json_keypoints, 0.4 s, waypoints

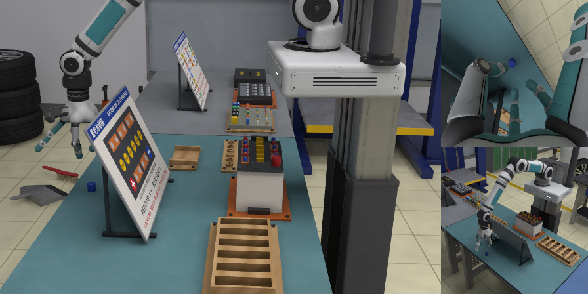R 684 -61 130, 0 0 -100, -8 -100 0, 47, tips 0 -31 147, 113 -37 129, 19 25 146, -18 26 147, -113 -37 129. Base. Camera 359 1432 684, -4 -94 -34, -100 4 1
{"arm": {"points": [684.4, -60.8, 249.6, 686.9, -27.5, 129.6, 681.3, -93.9, 129.6], "thumb": [0.0, -31.0, 146.9], "index": [113.0, -36.5, 128.8], "middle": [18.8, 25.3, 146.4], "ring": [-18.3, 25.6, 146.7], "little": [-112.6, -36.8, 129.3]}, "base": [0.0, 0.0, 0.000]}

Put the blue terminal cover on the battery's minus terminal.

{"arm": {"points": [656.8, -58.9, 177.0, 659.6, -25.4, 57.0, 653.9, -92.1, 57.0], "index": [113.0, -36.6, 128.7], "middle": [18.9, 25.4, 146.3], "ring": [-18.2, 25.5, 146.8], "little": [-112.6, -36.0, 129.4]}, "base": [0.1, 0.0, 0.000]}
